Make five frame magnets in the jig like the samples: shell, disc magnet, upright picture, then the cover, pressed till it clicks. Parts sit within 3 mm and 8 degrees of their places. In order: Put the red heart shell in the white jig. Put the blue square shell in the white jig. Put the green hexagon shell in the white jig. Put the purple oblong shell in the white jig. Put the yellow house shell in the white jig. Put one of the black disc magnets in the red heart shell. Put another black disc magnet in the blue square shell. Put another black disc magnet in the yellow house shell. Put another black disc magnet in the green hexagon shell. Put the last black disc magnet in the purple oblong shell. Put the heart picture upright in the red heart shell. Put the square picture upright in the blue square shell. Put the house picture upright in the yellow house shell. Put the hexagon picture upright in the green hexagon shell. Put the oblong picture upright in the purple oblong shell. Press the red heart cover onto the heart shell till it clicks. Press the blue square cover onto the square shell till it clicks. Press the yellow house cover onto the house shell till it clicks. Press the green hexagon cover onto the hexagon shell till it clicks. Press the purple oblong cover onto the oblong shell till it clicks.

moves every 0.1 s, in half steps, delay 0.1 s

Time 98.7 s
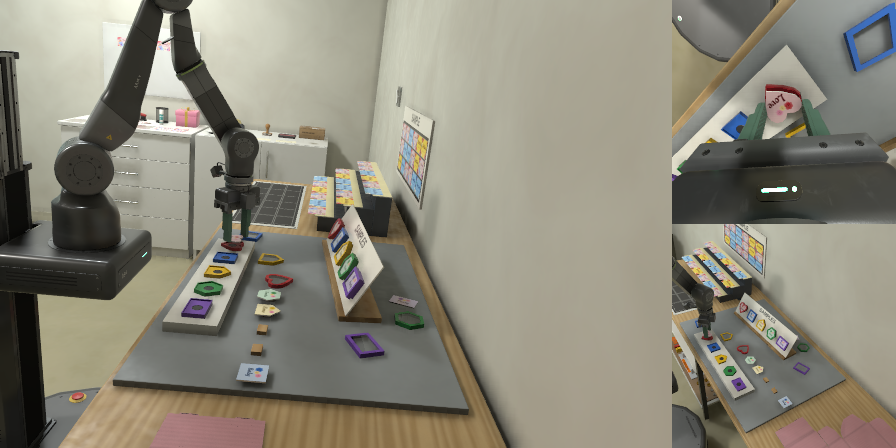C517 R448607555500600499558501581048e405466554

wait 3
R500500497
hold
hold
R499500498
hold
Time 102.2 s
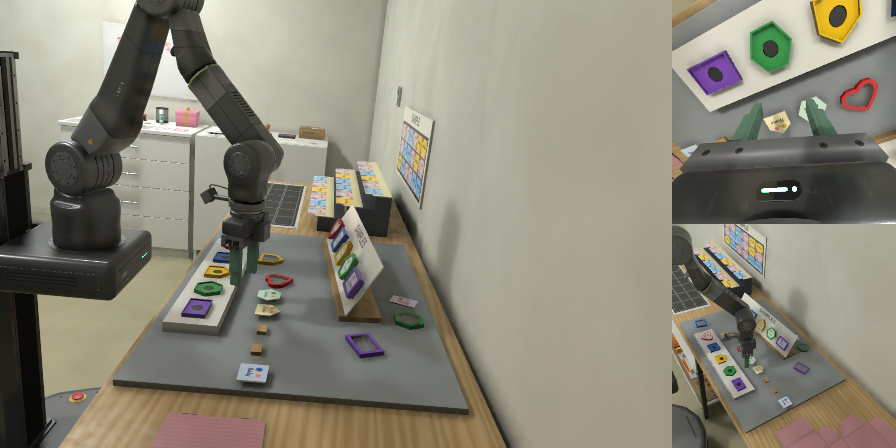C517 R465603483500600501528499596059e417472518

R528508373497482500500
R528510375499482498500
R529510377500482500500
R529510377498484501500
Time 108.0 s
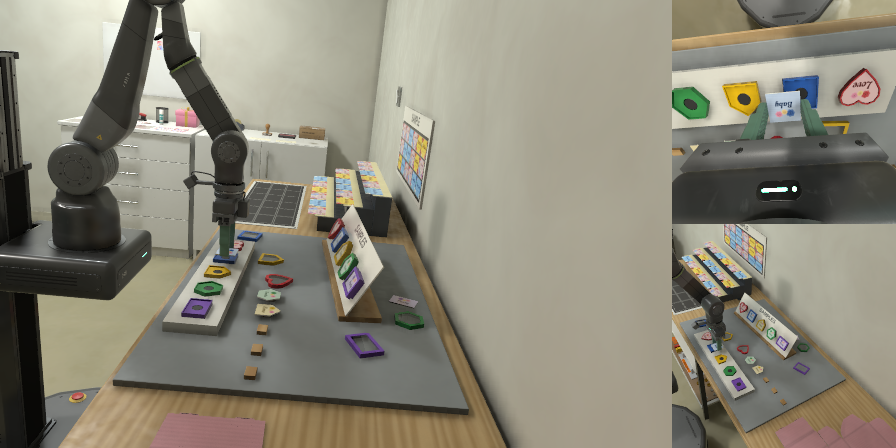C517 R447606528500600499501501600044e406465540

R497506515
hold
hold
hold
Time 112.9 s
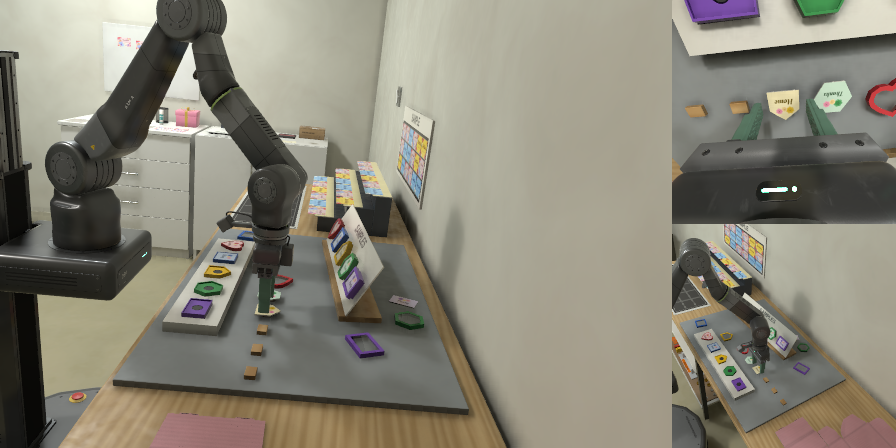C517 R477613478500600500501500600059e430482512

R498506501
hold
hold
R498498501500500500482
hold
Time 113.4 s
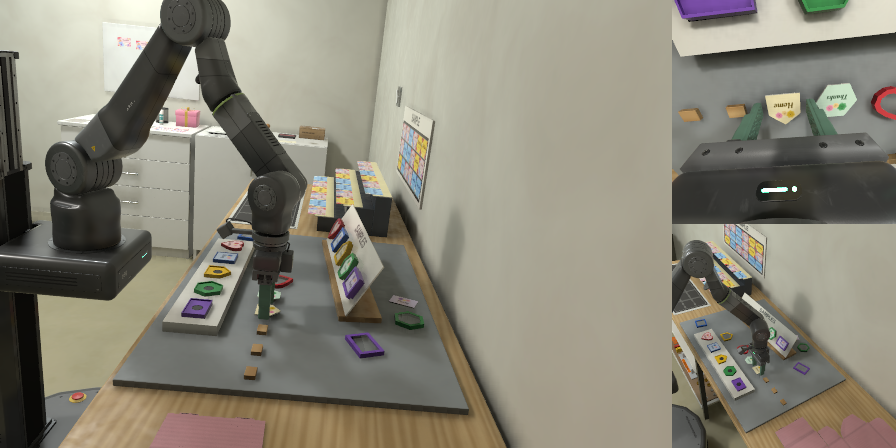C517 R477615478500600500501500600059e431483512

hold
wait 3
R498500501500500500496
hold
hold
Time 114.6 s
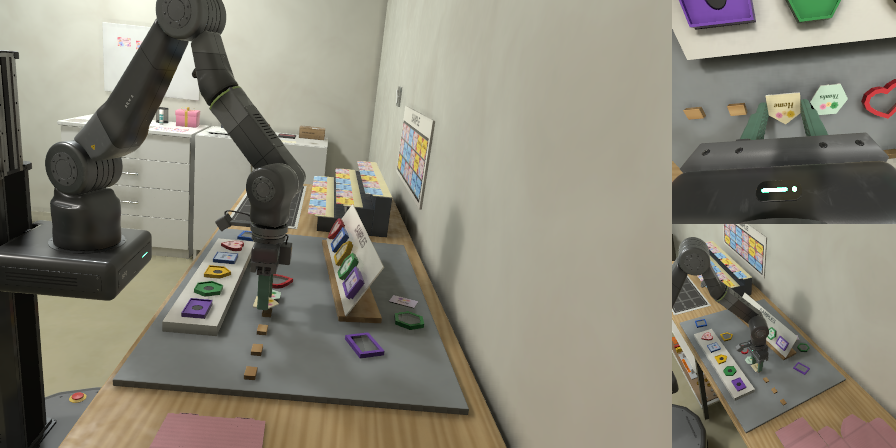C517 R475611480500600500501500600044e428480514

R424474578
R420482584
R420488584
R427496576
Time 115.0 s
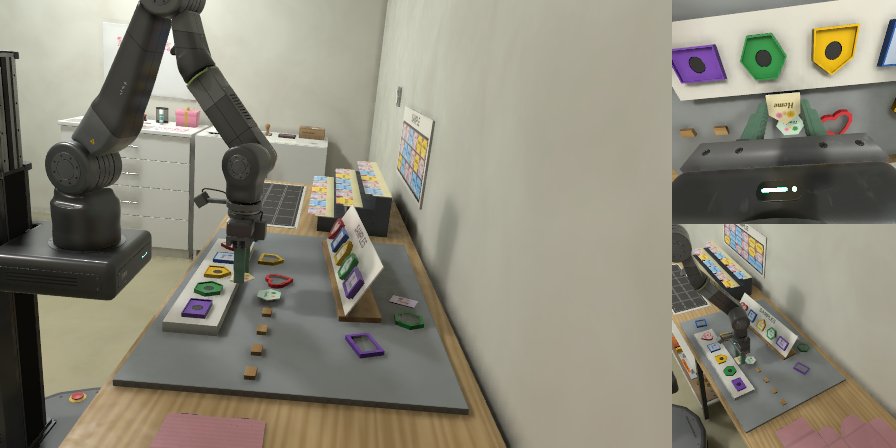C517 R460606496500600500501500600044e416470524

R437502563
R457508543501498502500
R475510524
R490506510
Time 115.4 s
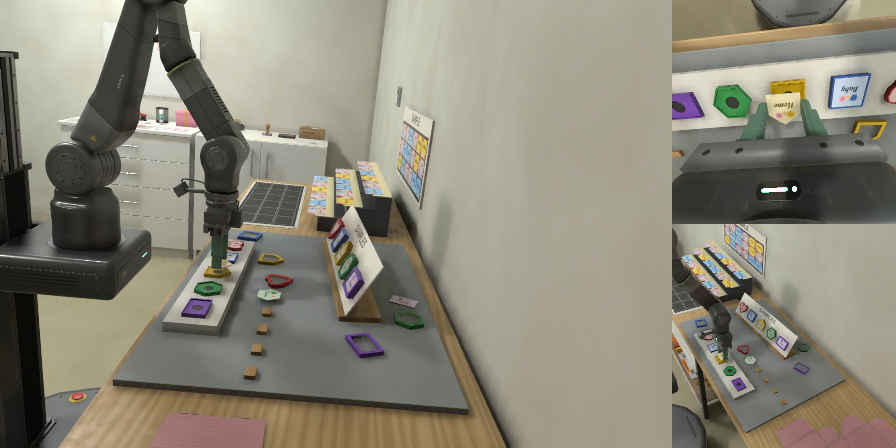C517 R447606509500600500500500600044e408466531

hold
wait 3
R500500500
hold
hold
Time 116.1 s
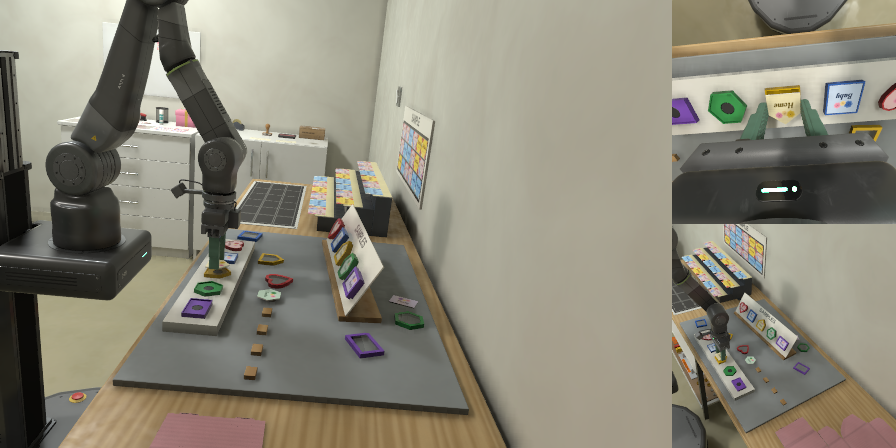C517 R446607511499600500500500600044e409466531

hold
R500508500
R500514500
R500516500
R497512500499500498510
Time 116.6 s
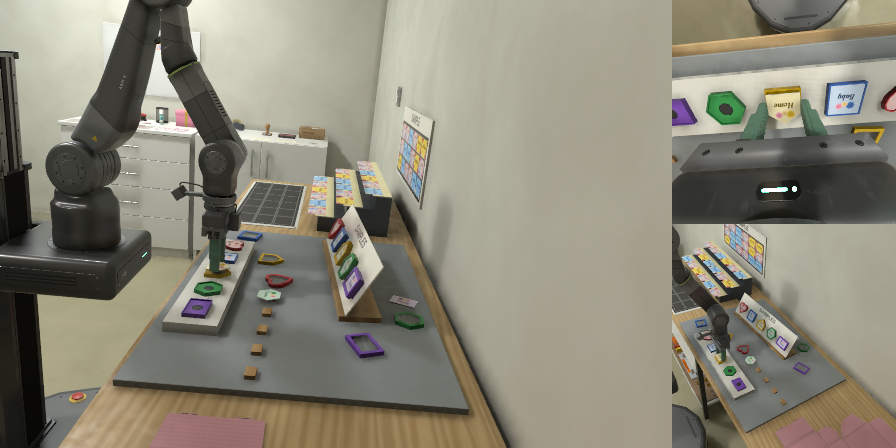C517 R446609511499600500500500600044e410467531

R497506500499500498508
hold
hold
hold
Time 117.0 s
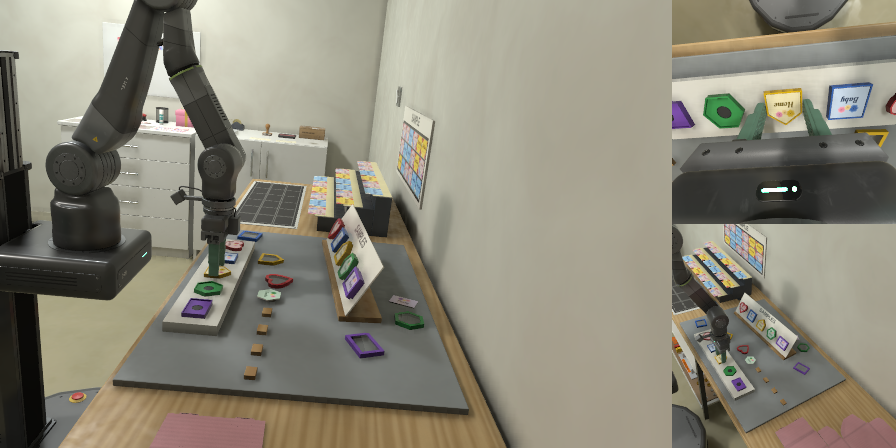C517 R446610511500600500500500600054e412468531

hold
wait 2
R502486499500502500500
R509476496500504500509
R535476483500518500500
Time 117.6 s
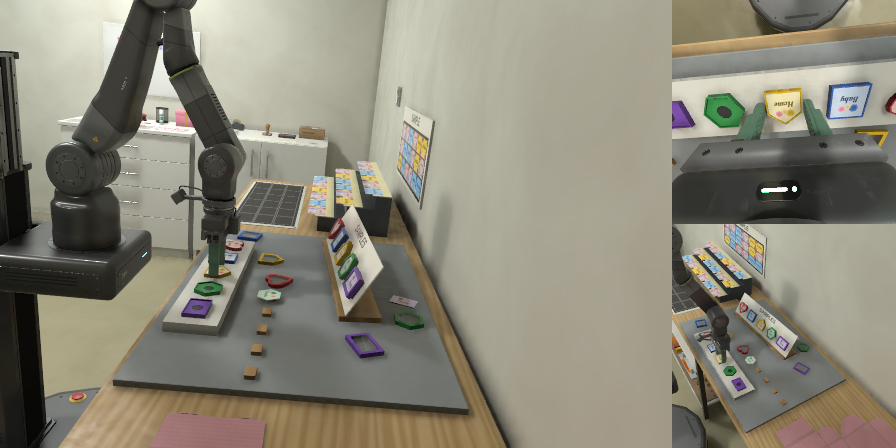C517 R446610510500600500500500600052e411467531

R564484469500532500500
R589494455500544500500
R598502450500548500500
R593510454500546500500
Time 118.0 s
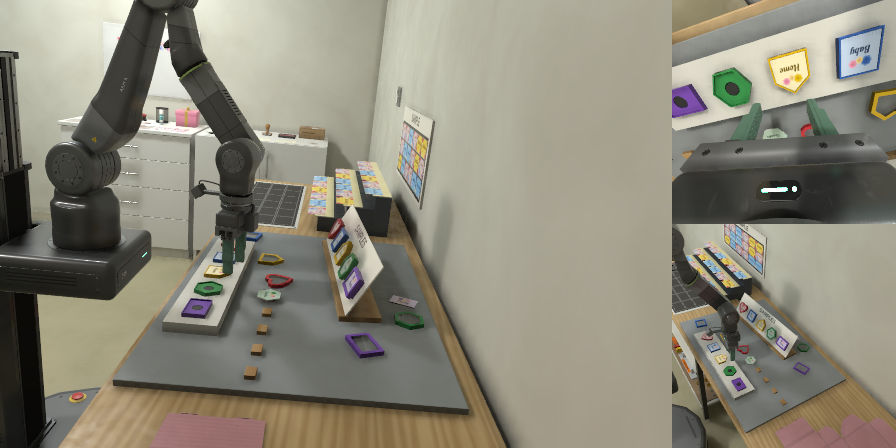C517 R458606504500600500521500598061e414469528

R579516462502540499500
R552518475500526497500
R527514487499514498500
R509506496
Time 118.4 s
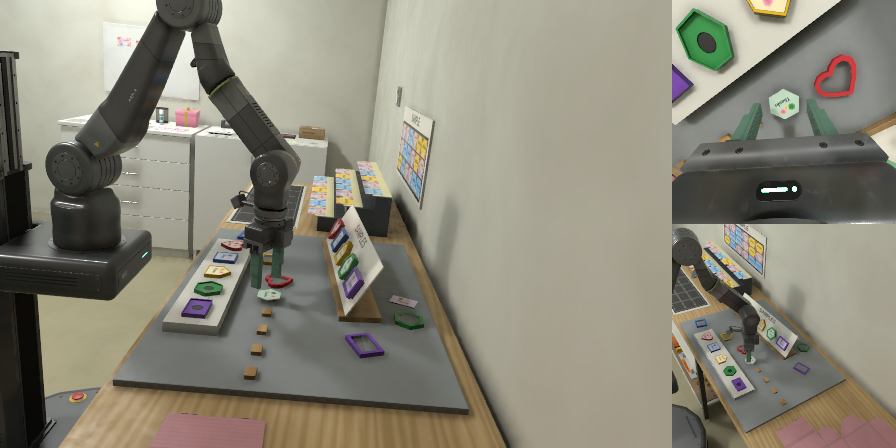C517 R475609496500600500548500588061e426477523

R502502499
hold
hold
R498512501
R497526500
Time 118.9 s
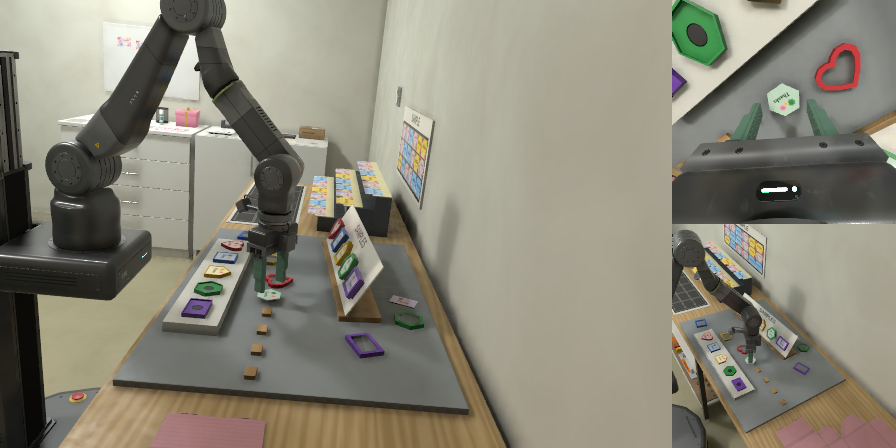C517 R477610495500600500550500587061e428478522

R497526500
R498516501
R498506501
hold
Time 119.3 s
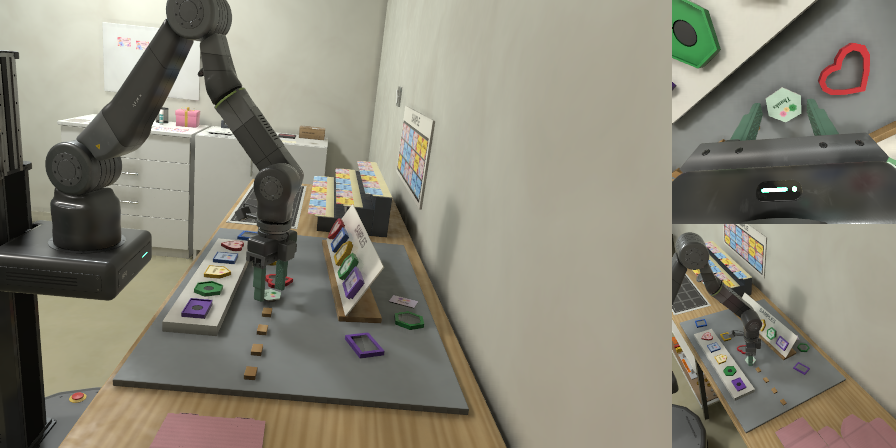C517 R477615495500600500550500587061e431480522

hold
R498498501500500500482
hold
hold
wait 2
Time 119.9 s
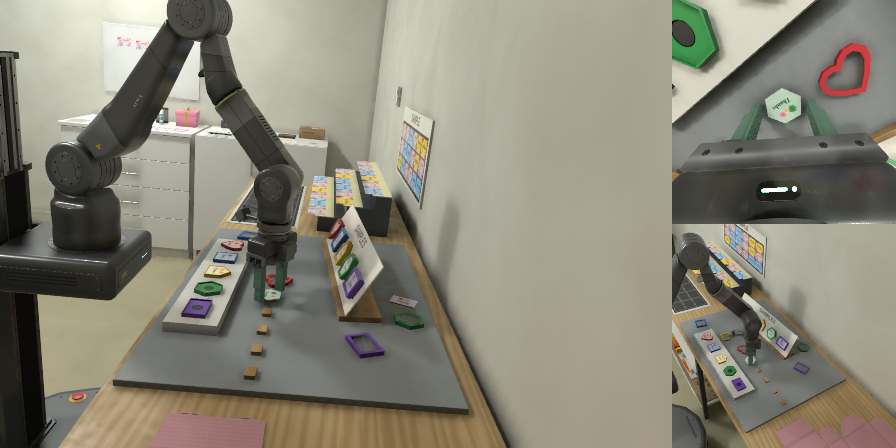C517 R477615495500600500550500587051e431481522

hold
hold
R497500500500500500496
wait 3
R497488502
R490476500
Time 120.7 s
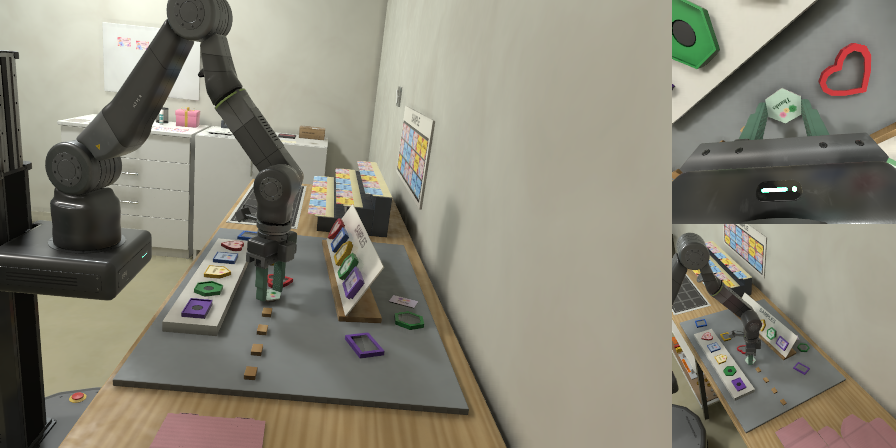C517 R477615495500600500550500587046e431481522

R467466493
R439466486
R415470482
R403476479
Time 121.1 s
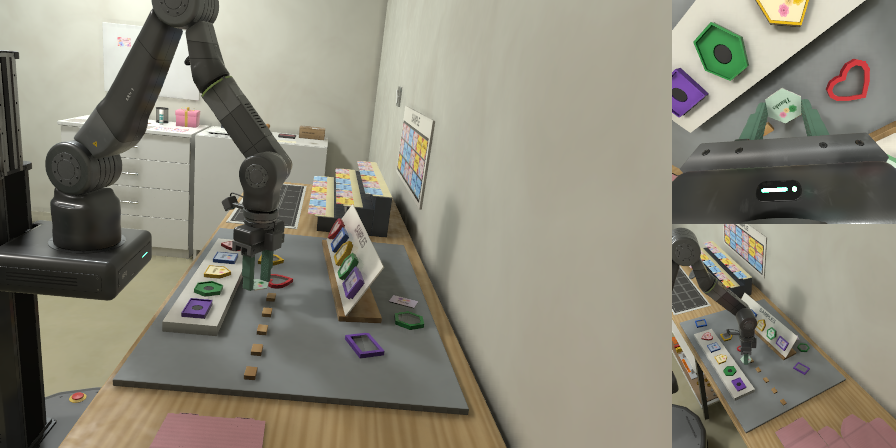C517 R468609493500600500550500587046e424475522

R404484480
R419492484
R443502488
R468506494
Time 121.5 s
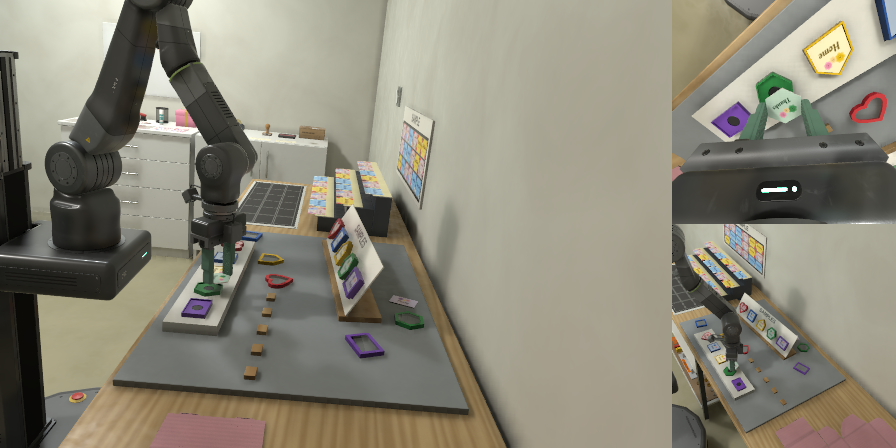C517 R449606489500600500550500587046e412469520

R486506498
hold
hold
hold
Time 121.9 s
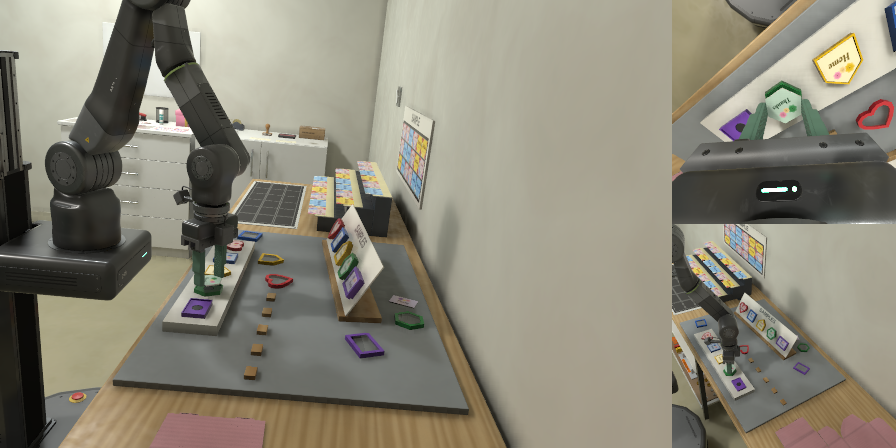C517 R447607488500600500550500587046e411469519

R498506501
R498514501
R500516500
R500512500500500500510
R498506501500500500508
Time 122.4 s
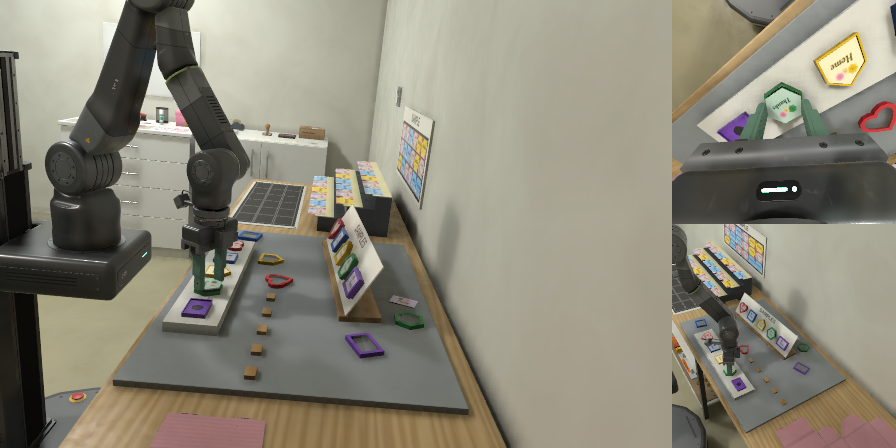C517 R447610488500600500550500587046e413470518

hold
hold
hold
hold
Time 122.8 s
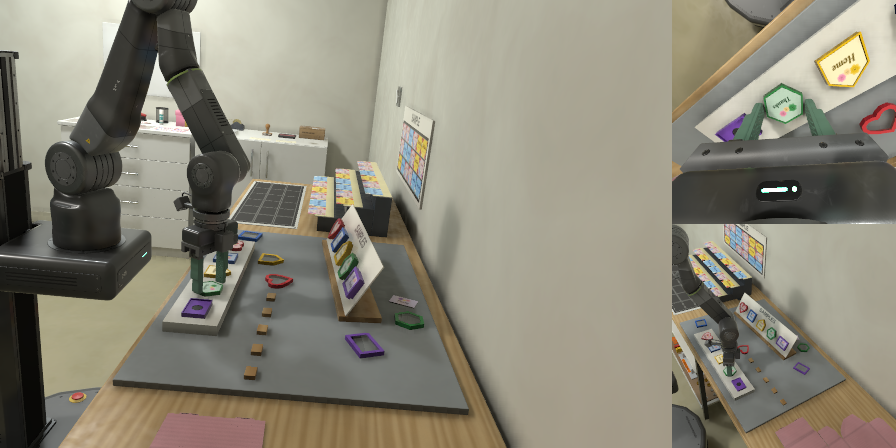C517 R447611489500600500550500587054e414470518

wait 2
R501486502
R510472503500494500517
R539464508500480500500
R573464512500466500500
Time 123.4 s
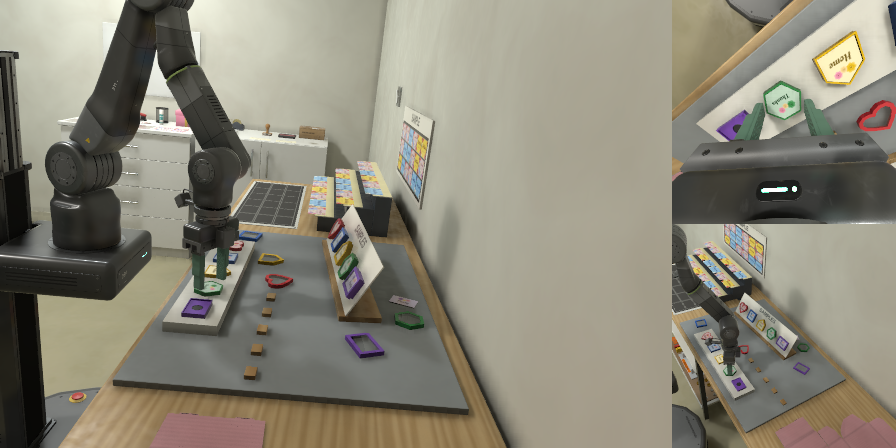C517 R448608489500600500549500587054e412469519

R599462517500454500500
R611458520500446500500
R615456522499444498500
R614456521500444497500
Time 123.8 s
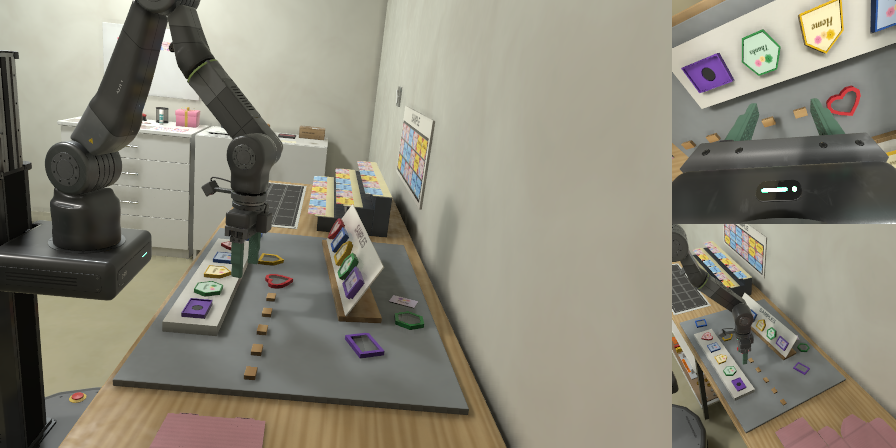C517 R467600492499600500519500598071e416470522

R614456521502444499500
R616458520500444500500
R616458520500446500500
R614458521499446498500
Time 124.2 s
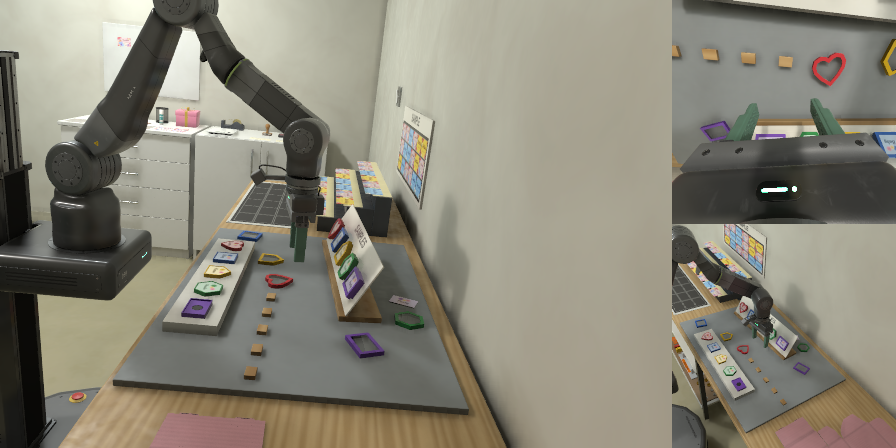C517 R492590496499600500477500597071e425475525

R615462522500444497500
R618470523502442499500
R621484520500442500500
R621496520499442498500
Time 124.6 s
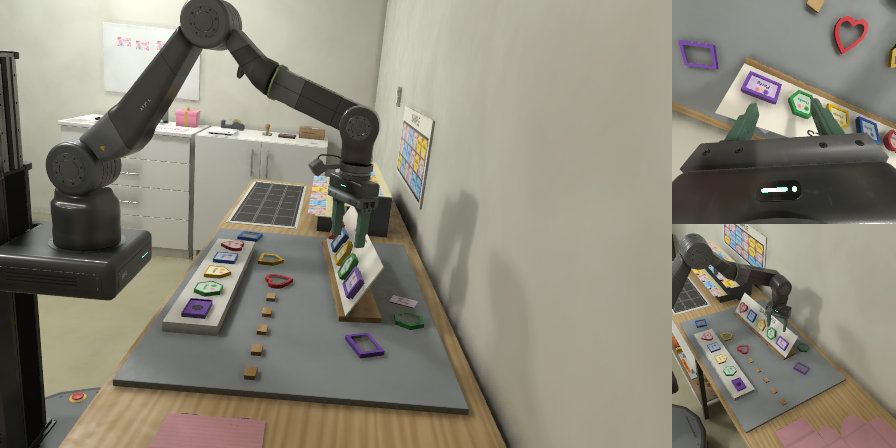C517 R518583501499600500439499580071e438486527

R617514521500444497500
R606534520500448497500
R577570514500464497500
R543600507500480497500
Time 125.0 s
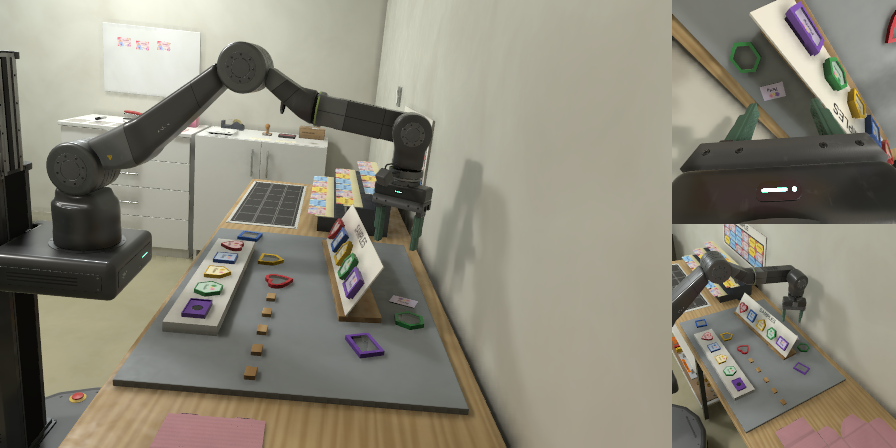C517 R543586505499600500412499548071e455506528

R520606503499490498500
R508594501
R503566500500498497500
R500538500
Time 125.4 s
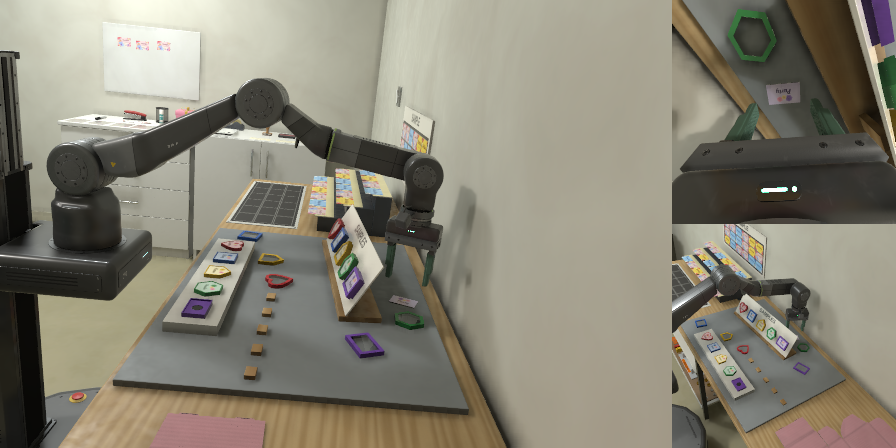C517 R549607506499600500408500539071e463521529

R497516500
hold
hold
hold
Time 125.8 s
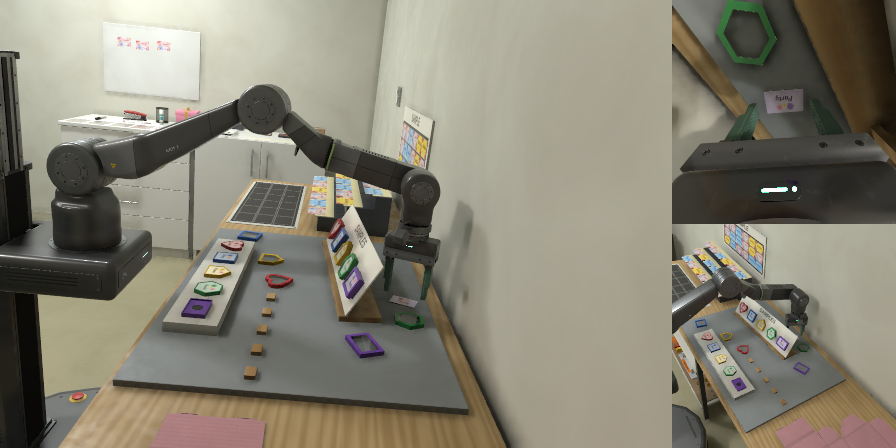C517 R549613506500600500408500538071e464523528

hold
hold
R498496501
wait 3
R497512500
R496526501500502500500
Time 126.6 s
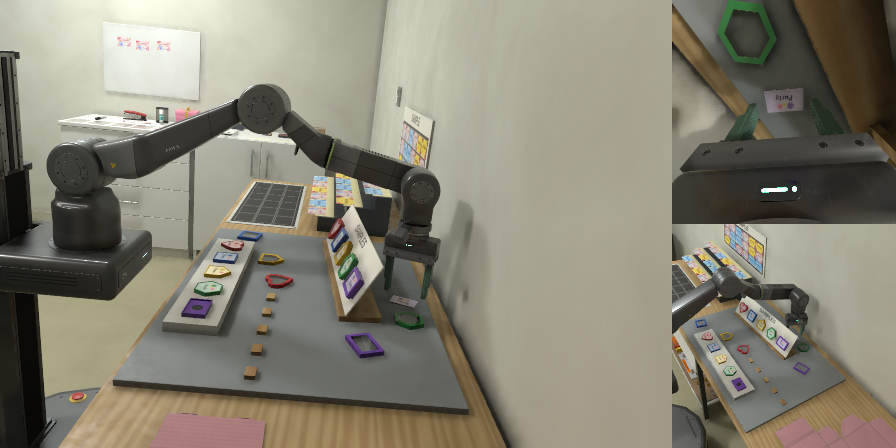C517 R549612506500600500408500538071e464523528

R496526501
R498516501
hold
hold
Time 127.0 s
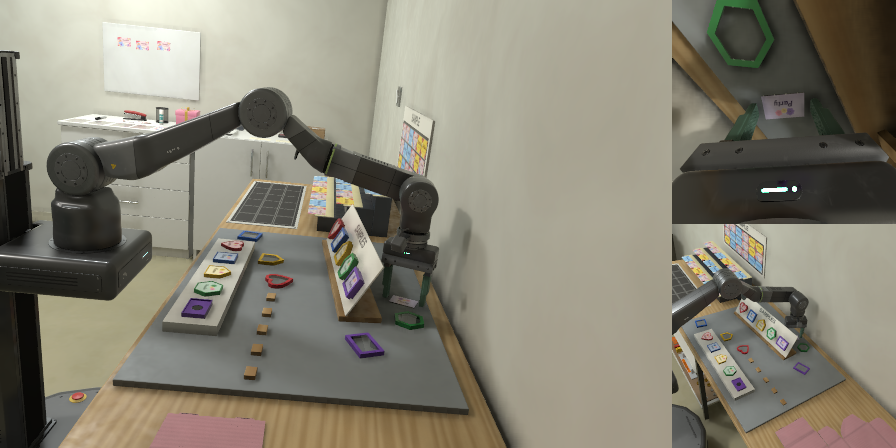C517 R549617506500600500408500539071e465525528

R498498501500500500482
hold
hold
hold
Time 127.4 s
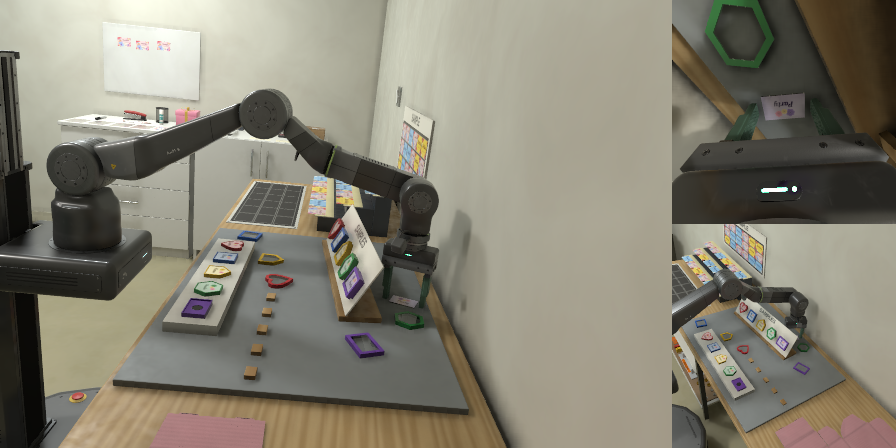C517 R549617506500600500408500539071e465525528

R497498500
hold
hold
R498498501500500500496
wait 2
R497484500
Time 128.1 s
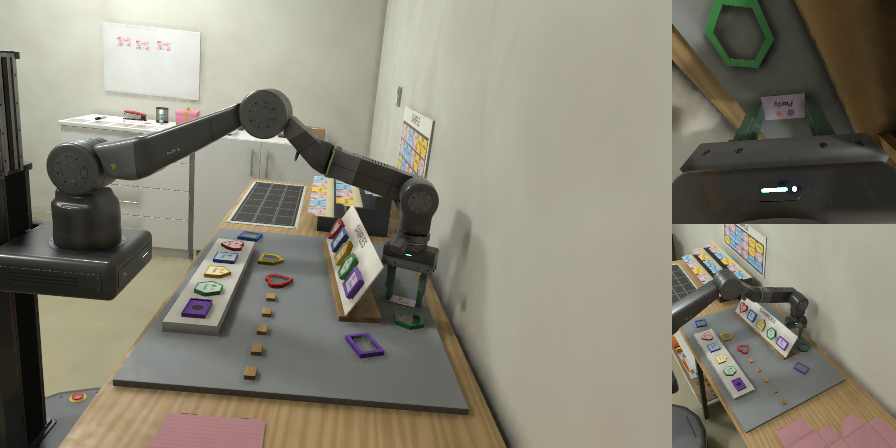C517 R549617506500600500408500539056e465525528

R497466500
R497438500
R496414501
R489392496500502500500
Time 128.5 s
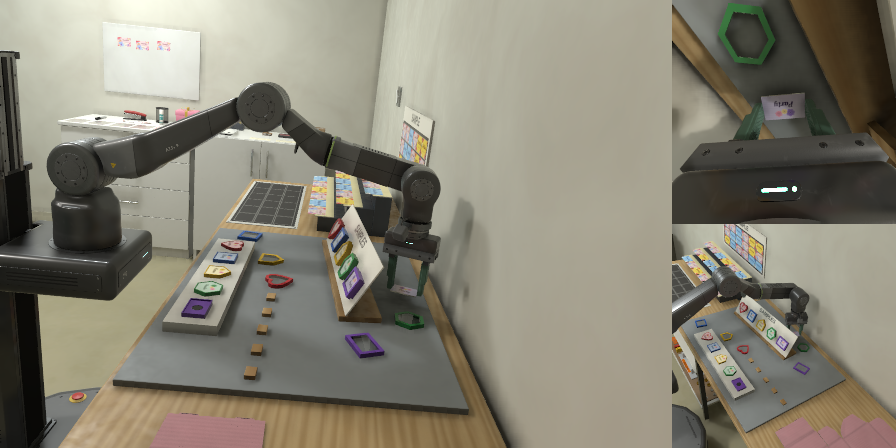C517 R549608506500600500408500539056e464522528

R478384491500506500500
R461388485500512500500
R441400479500518500500
R416436469501528502500
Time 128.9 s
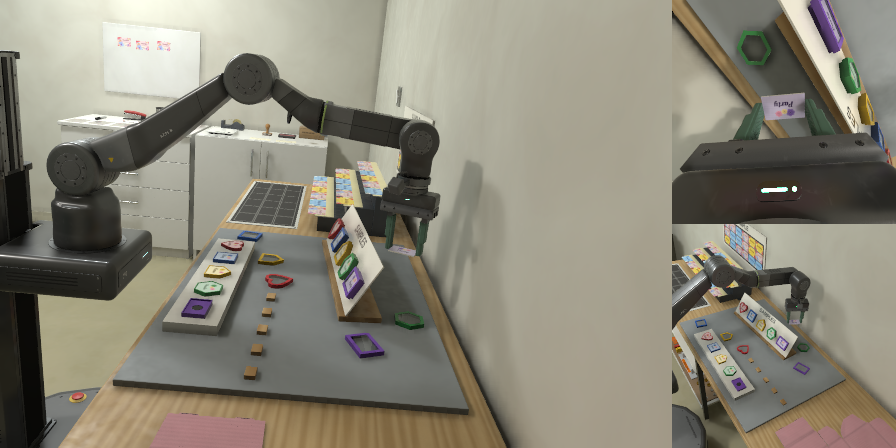C517 R543585504501600500411501545056e457508528

R395472462500534503500
R384496458498538501500
R383504456500538500500
R384516458500536500500
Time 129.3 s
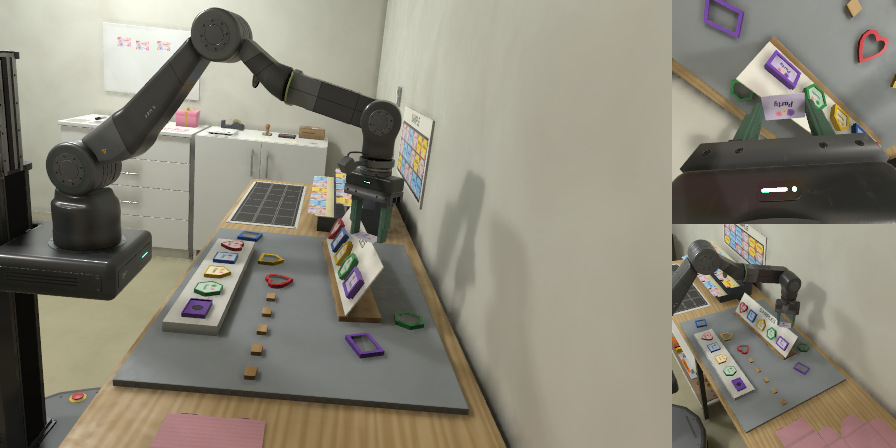C517 R521580495500600500425500566056e441489525

R387528458501536502500
R390536458500536503500
R390540458498536501500
R390540458500536500500
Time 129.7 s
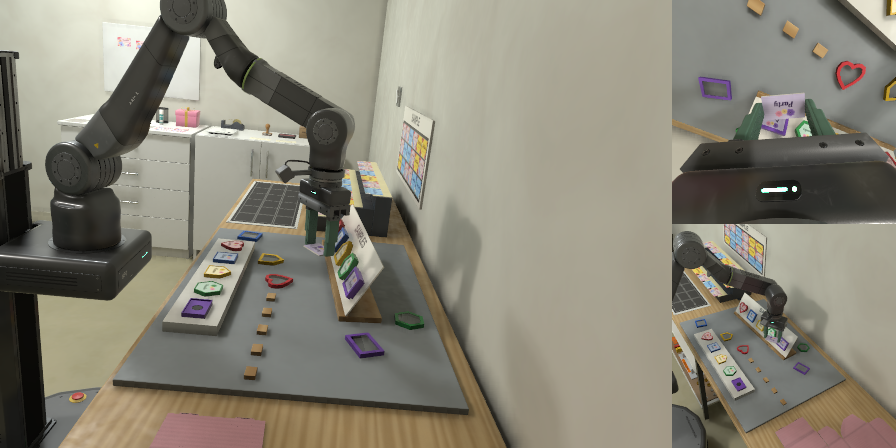C517 R497586486500600500445500584056e428479521

R390540458500534500500
R390540458498534501500
R391540460498536501500
R391540460500536500500
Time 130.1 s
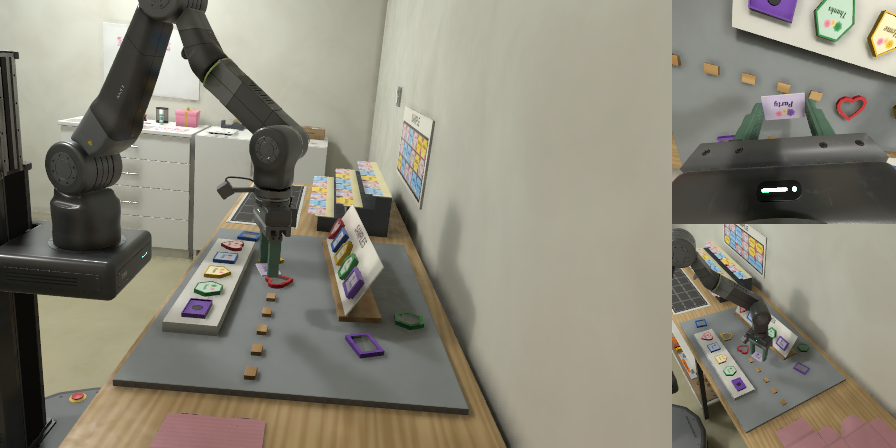C517 R474595477500600500469500595056e419473516

R391540460500534500500
R401536463500532500500
R417530470498528501500
R443524481500518503500
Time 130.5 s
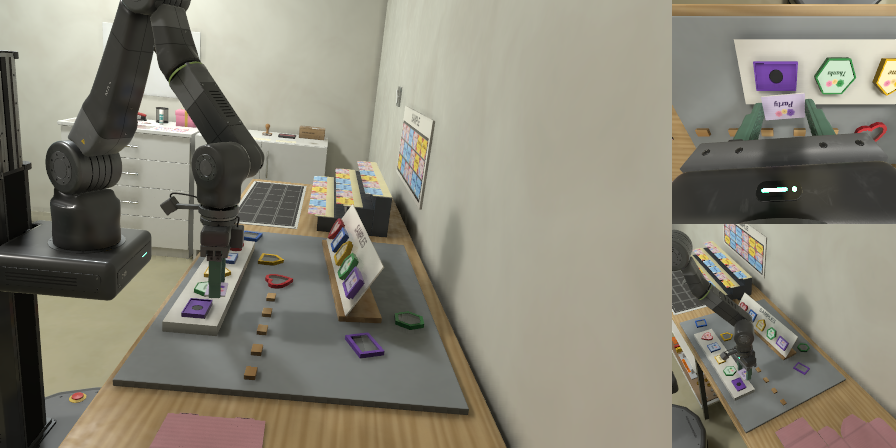C517 R452604469501600500494500600056e413472510

R467518490498510501500
R486510495500504500500
hold
hold
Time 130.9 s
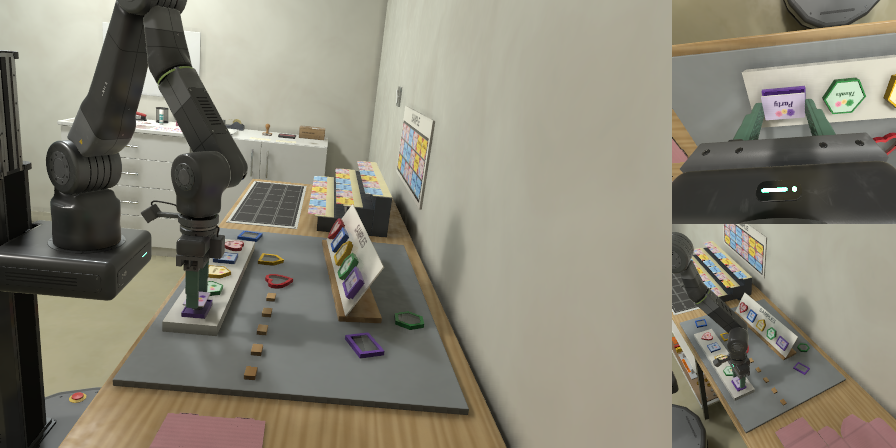C517 R446607466500600500500500600056e412472507

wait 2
R500506503
R500514503
R500516503
R500512500500500500510
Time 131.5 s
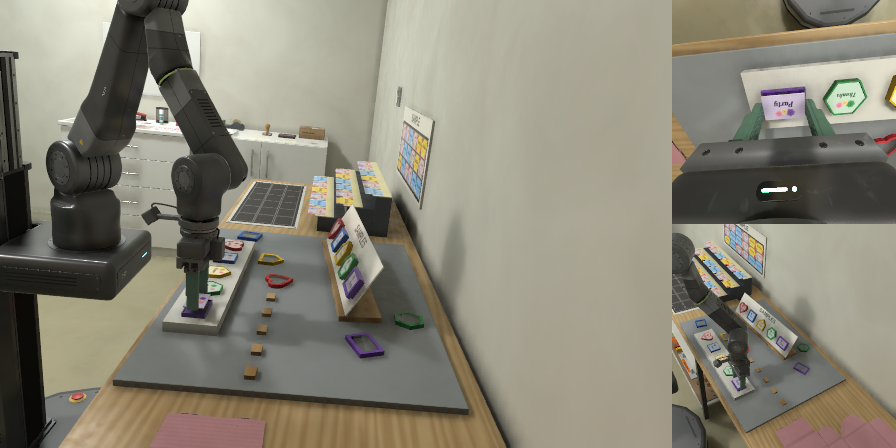C517 R446609467500600500500500600056e413473506

R498506501500500500508
hold
hold
hold
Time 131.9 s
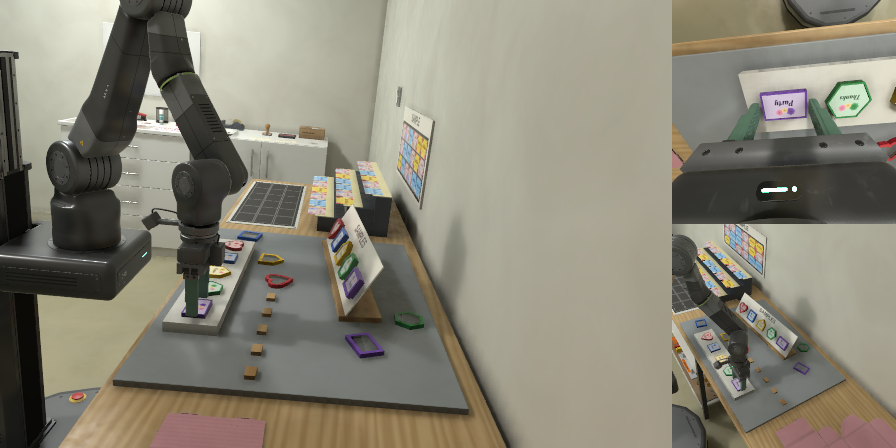C517 R446610467500600500500500600066e414474505

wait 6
R500500503
hold
hold
hold
R500486503
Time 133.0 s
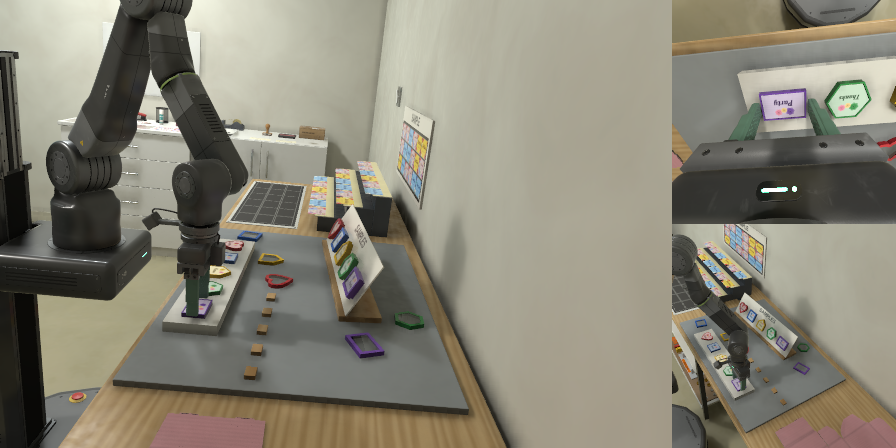C517 R446611467500600500500500600064e415474505

R503474510500502500510
R520472535500506500500
R539478564500510500500
R553486585500512500500
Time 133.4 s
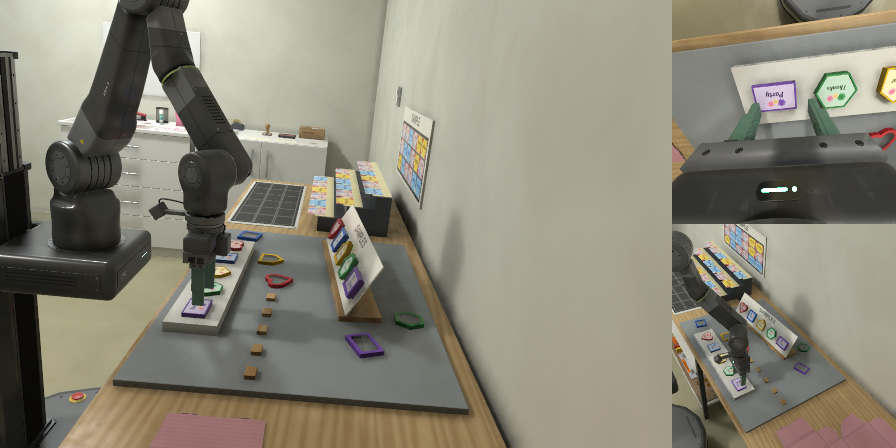C517 R449606471500600500503500600064e413472509

R559492596500514500500
R561498599500516500500
R562502601500516500500
R562510601502516499500
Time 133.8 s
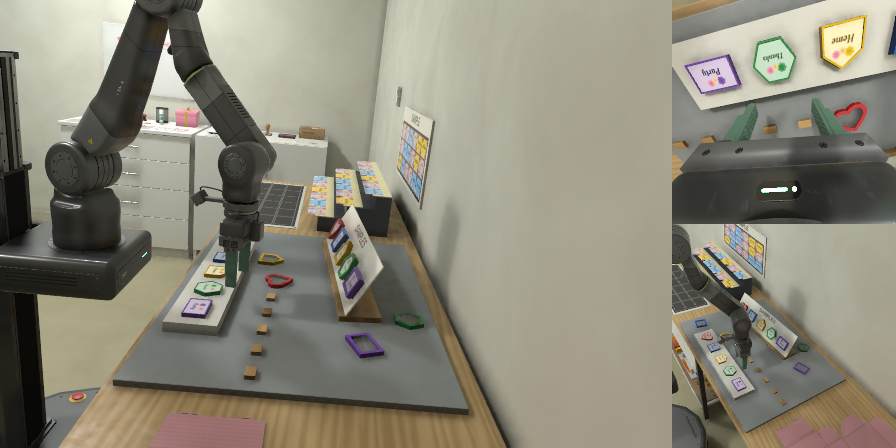C517 R462605491499600500514501599074e416471520

R560516598502514499500
R554520587502514499500
R546522573502512499500
R531520550502508499500
